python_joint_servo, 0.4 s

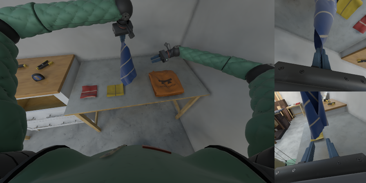R joints 74 47 -88 87 153 -56 -89, 837 -135 1077, -12 93 -34, 99 13 0, 34. L joints 99 37 -90 111 68 -95 -83, 803 101 1262, 46 18 -87, -41 91 -3, 2. Torso joints 804. Base. Head 0 53. Camera 141 -2 1555, 60 0 -80, 0 -100 0
right.servo_j([1.299, 0.825, -1.533, 1.510, 2.663, -0.975, -1.556])
right.gripper.move(0.034)
left.servo_j([1.731, 0.637, -1.578, 1.932, 1.193, -1.650, -1.444])
left.gripper.move(0.002)
torso.move(0.804)
base.move(0.000, 0.000, 0.000)
head.move(0.000, 0.919)

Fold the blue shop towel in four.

left.servo_j([1.741, 0.679, -1.611, 2.023, 1.066, -1.529, -1.605])
left.gripper.move(0.004)
head.move(-0.001, 0.919)
